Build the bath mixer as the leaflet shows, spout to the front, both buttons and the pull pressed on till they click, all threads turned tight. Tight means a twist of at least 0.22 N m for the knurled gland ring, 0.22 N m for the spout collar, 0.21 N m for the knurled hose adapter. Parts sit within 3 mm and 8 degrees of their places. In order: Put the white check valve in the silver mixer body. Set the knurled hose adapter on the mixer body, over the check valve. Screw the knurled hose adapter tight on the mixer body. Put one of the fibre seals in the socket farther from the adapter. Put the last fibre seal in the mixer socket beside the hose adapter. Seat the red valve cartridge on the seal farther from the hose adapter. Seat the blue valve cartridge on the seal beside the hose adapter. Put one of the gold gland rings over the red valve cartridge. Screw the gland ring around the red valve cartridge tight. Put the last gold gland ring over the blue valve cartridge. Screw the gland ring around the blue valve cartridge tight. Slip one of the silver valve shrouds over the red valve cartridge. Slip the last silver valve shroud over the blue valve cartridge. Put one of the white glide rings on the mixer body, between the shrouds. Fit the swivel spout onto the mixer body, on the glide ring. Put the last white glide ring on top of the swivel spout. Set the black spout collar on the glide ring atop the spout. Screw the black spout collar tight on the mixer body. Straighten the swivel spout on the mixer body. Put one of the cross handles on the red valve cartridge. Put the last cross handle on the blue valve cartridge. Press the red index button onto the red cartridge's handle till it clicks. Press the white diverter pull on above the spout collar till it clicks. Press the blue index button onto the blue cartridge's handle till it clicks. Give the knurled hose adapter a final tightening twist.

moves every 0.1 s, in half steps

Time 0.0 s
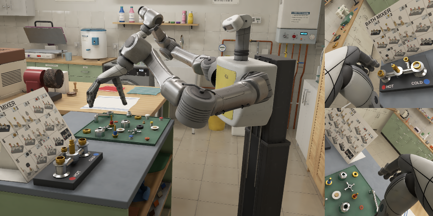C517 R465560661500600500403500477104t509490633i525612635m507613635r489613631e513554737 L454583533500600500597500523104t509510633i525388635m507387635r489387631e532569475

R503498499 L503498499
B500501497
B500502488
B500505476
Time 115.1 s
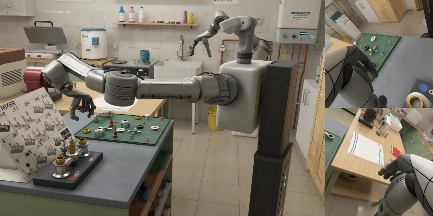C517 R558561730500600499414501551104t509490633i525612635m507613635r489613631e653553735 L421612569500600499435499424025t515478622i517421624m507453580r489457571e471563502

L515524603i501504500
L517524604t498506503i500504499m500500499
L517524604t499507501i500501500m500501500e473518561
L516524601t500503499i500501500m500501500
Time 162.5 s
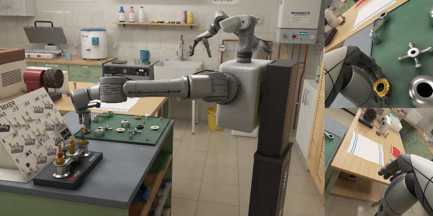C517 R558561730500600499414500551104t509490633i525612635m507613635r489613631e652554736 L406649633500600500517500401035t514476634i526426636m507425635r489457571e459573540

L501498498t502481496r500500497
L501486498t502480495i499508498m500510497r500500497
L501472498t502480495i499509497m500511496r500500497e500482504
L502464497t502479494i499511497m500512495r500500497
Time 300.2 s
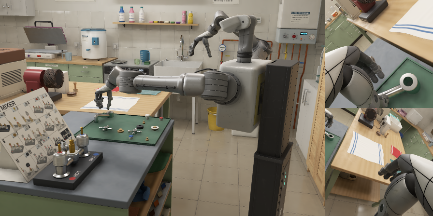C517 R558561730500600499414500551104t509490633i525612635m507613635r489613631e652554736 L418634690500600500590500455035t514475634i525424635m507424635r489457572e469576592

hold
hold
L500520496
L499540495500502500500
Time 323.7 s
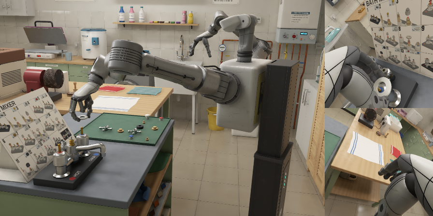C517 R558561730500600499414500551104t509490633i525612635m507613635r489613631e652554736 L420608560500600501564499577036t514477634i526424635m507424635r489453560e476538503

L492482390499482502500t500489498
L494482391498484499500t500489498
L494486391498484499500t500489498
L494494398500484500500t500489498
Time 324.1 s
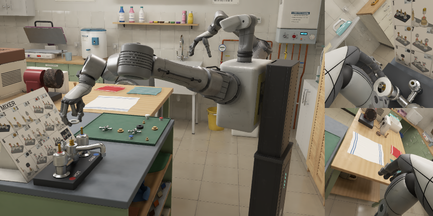C517 R558561730500600499414500551104t509490633i525612635m507613635r489613631e652554736 L418605537500600501554499584036t514477634i526424635m507424635r489453560e485539489

L496520432499488502500t500489498
L501544468t500489498
L501544491t500489498
L501530498t500489498
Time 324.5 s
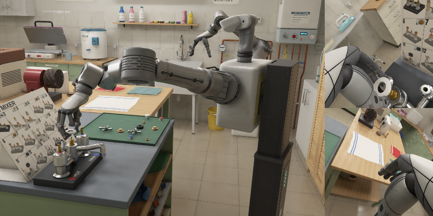C517 R558561730500600499414501551104t509490633i525612635m507613635r489613631e652554736 L418612530500600500551500586036t514477634i526424635m507424635r489453560e488541485

L503520499500500500500t500489498
L503512499t500489498
L503506499t500489498
Lt500489498
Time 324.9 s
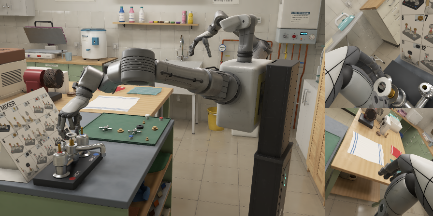C517 R558561730500600499414500551104t509490633i525612635m507613635r489613631e652554736 L418615530500600500550500586036t514477634i526424635m507424635r489453560e487542486

Lt500489498
Lt500489498
Lt500489498
Lt500489498
Lt500489498
L502498501t500489498
Lt500489498i499504499
Lt500489498
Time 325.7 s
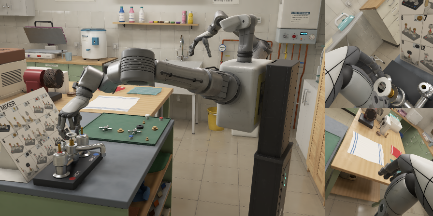C517 R558561730500600499414500551104t509490633i525612635m507613635r489613631e652554736 L418615531500600500551500586036t514477634i526424635m507424635r489453560e487542486

L503498499t500489498
Lt500489498
L503502499t500489498
L503508499497500498500t500489498e491496511
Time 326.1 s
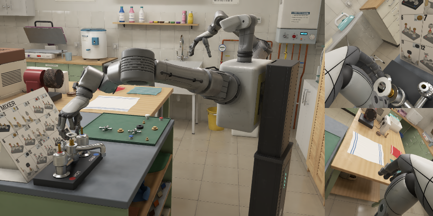C517 R558561730500600499414500551104t509490633i525612635m507613635r489613631e652554736 L418616530500600500551500586036t514477634i526424635m507424635r489453560e487542486

L503520499t500489498
L500530500t500489498
L501534498t500489498
L502526497t500489498
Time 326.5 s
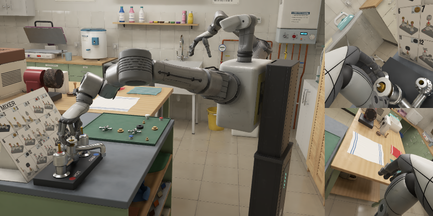C517 R558561730500600499414500551104t509490633i525612635m507613635r489613631e652554736 L418622531501600499550501586036t514477634i526424635m507424635r489453560e485543488

L503516499t500489498
L503510499t500489498
L503506499t500489498
Lt500489498
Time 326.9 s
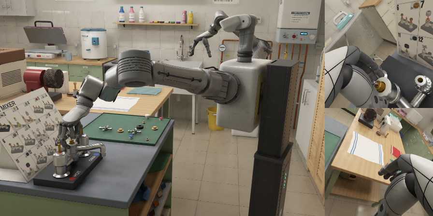C517 R558561730500600499414500551104t509490633i525612635m507613635r489613631e652554736 L418624531501600499551501586036t514477634i526424635m507424635r489453560e485544488

Lt500489498
Lt500489498
Lt500489498
Lt500494499i500502500m500503499
Lt500499500i500501500m500501500
Lt500501500i500499500m500499500
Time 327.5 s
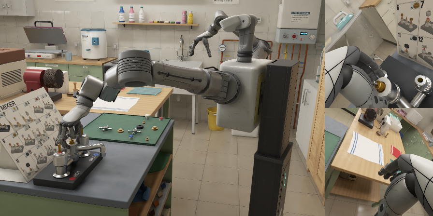C517 R558561730500600499414500551104t509490633i525612635m507613635r489613631e652554736 L418624531501600499551501586037t514477634i526423635m507424635r489453560e485544488

hold
Lt500501500i500499500m500499500
Lt500501500i500498500m500499500
Lt499505500i500495500m500495500
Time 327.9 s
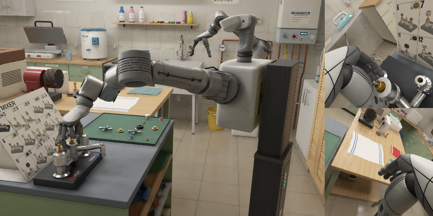C517 R558561730500600499414500551104t509490633i525612635m507613635r489613631e652554736 L418624531501600499551501586041t514479634i526421635m507422636r489453560e485544488

Lt499505500i500494500m500493500r500502505
Lt499503500
Lr500501506
Lr500501506
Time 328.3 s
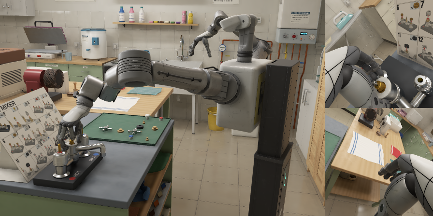C517 R558561730500600499414500551104t509490633i525612635m507613635r489613631e652554736 L418624531501600499551501586051t513483634i526416635m507416636r489455566e485544488

Lr500501505
Lr500501504
Lr500501502
hold
hold
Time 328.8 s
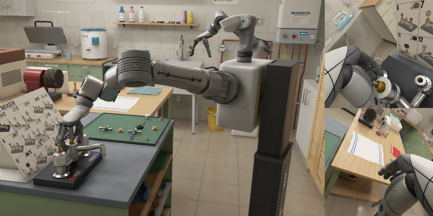C517 R558561730500600499414500551104t509490633i525612635m507613635r489613631e652554736 L418624531501600499551501586051t513483634i526416635m507415636r489457571e485544488

L502468501
L502438504501502498500
L506416518501508498500
L508410537500514500500
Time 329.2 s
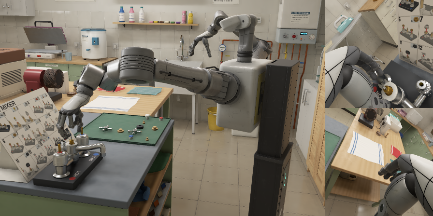C517 R558561730500600499414500551104t509490633i525612635m507613635r489613631e652554736 L418611533501600499554500584051t513483634i526416635m507415636r489457571e487541487

L512434568500526500500e490480520
L516466594500538500500t500498500i500501500m500502500e480482533
L516496605500542500500t500497500
L517516606502542501500t500493499i499503500m500504499r500500498
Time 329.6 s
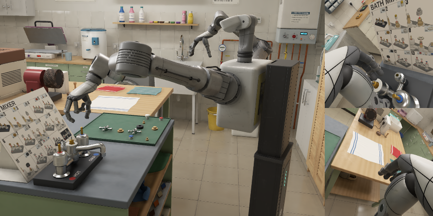C517 R558561730500600499414501551104t509490633i525612635m507613635r489613631e652554736 L421604551501600499572500570049t513482634i526417635m507417636r489457571e483538492

L521526604502542501500t500499500i499500500m500501500r500499500
L522528602502542501500t500496500i500502500m500503500r500500499
L527528603503544499500t500502500i500501500m500499500r500500501e468504546
L531530603503544499500i500501500e469504547
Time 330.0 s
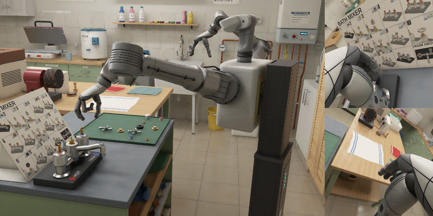C517 R558561730500600499414500551104t509490633i525612635m507613635r489613631e652554736 L426611576500600499592500540044t514479634i525419635m507419635r489456571e476539501

L535528601503544499500m500499500e469510547
L536530599503542499500e469514547
L540528597503542499500e471514552
L544530597503544499500e471518555
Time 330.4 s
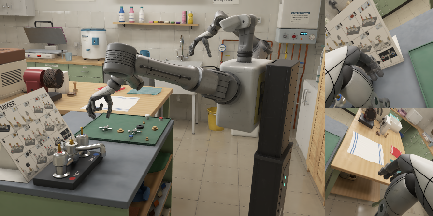C517 R558561730500600499414501551104t509490633i525612635m507613635r489613631e652554736 L434617598500600499600500509046t514480634i525419635m507418635r489456571e470541512

L547530596503544499500e472522558
L551530594502544501500e474520559
L555528591502544501500e476520558
L557528588503544499500e479524558
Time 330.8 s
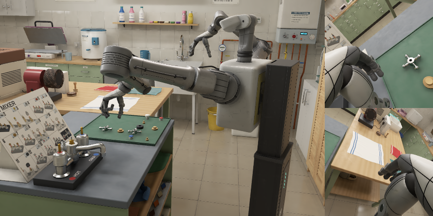C517 R558561730500600499414501551104t509490633i525612635m507613635r489613631e652554736 L446624618500600499597500476045t514480634i525419635m507418635r489456571e465545525

L559530587503544499500e481524559
L562530587503544499500
L564528583501542498500
L568528581501542498500
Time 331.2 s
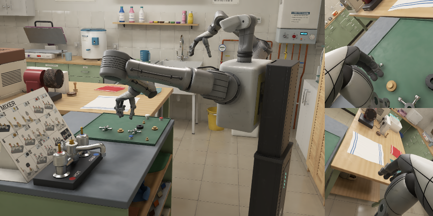C517 R558561730500600499414500551104t509490633i525612635m507613635r489613631e652554736 L459630637500600499585499447046t514480634i525419635m507418635r489456571e461550539

L568528581503542499500e491526569
L566526577503540499500e495520570
L555524564503534499500
L540522545503524499500
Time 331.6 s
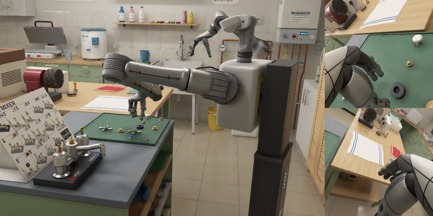C517 R558561730500600499414501551104t509490633i525612635m507613635r489613631e652554736 L472636653500600499567500426046t514480634i525419635m507418635r489456571e460554553

L522512522503514499500
hold
hold
hold
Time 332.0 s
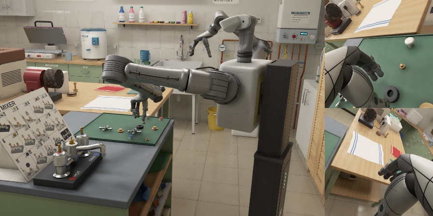C517 R558561730500600499414500551104t509490633i525612635m507613635r489613631e652554736 L474637654500600500564500423046t514480634i525419635m507418635r489456571e460556555

hold
hold
L499500497
hold
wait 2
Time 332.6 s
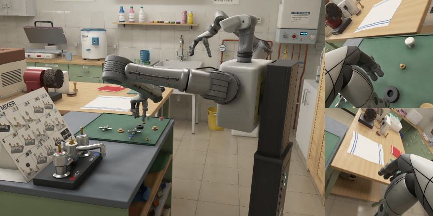C517 R558561730500600499414500551104t509490633i525612635m507613635r489613631e652554736 L473637654500600500564500423046t514480634i525419635m507418635r489456571e460557555

L500520496
L500540496
L500546496
L499540497e500530512
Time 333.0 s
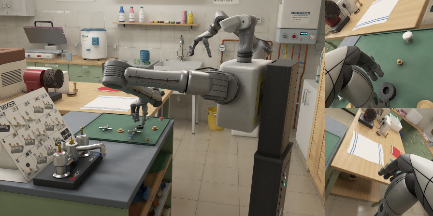C517 R558561730500600499414500551104t509490633i525612635m507613635r489613631e652554736 L473644654500600500564500423046t514480634i525419635m507418635r489456571e459562556

L501530498
L502520497500500500500
L502510497
hold
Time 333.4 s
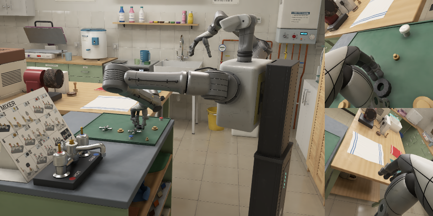C517 R558561730500600499414500551104t509490633i525612635m507613635r489613631e652554736 L473649654500600500564500423046t514480634i525419635m507418635r489456571e459566556

hold
Lt500499500i500501500m500502500
Lt501496500i500504500m500505500
Lm500505500
Lt501496500i500504500m500505500
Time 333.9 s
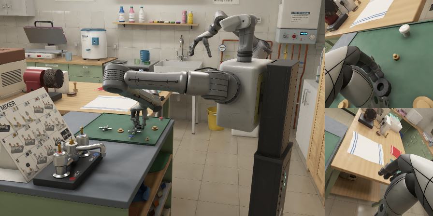C517 R558561730500600499414500551104t509490633i525612635m507613635r489613631e652554736 L473649654500600500564500423040t514478634i525421635m507422635r489456571e459566556

Lt500497500i500504500m500505500
Li500504500m500505500
Lt500497500i500504500m500505500
Lt500501500i500504500m500500499
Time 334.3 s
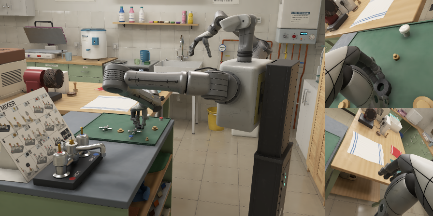C517 R558561730500600499414500551104t509490633i525612635m507613635r489613631e652554736 L473649654500600500564500423033t514476634i525427635m507427636r489456571e459566556

Li500504500
Lt500499500i500499500m500502499
Lt501487498i500503499m500507499r500500499
Lt502478495i499507498m499511497r500500497
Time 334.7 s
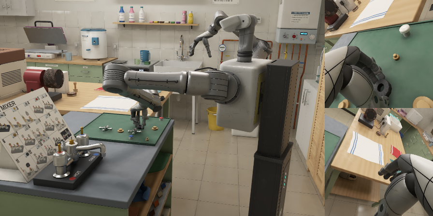C517 R558561730500600499414500551104t509490633i525612635m507613635r489613631e652554736 L473649654500600500564500423032t514476634i525428635m507428635r489456571e459566556

Lt502479495i499509498
L501486498t502480495i499509497m500511496r500500497
L501472498t501481495m500511496r500500497
L501464498t501480495i499509497r500500497
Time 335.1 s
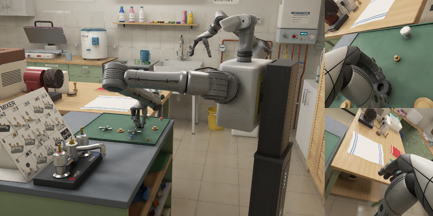C517 R558561730500600499414501551104t509490633i525612635m507613635r489613631e652554736 L473646654500600500564500423029t515474634i526429635m507428635r489456567e459564556

L501466498t502479495m499511496r500500497
L500480496t502478494m499512496r500499497
Lt502478494i498509498r500499497
L499498497t502477494i498510498r500499497
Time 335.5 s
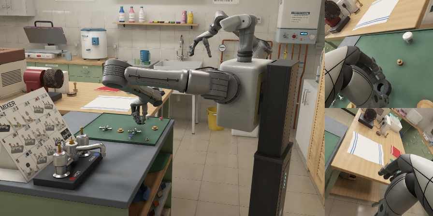C517 R558561730500600499414500551104t509490633i525612635m507613635r489613631e652554736 L473642654500600500564500423029t515474634i526429635m506429635r489456563e459561555

Lt502477493r500499498
L501494498t502476493i499511497m500513495
L500468496t502476493r500498499
L496440491t502475493m500514494e507450492
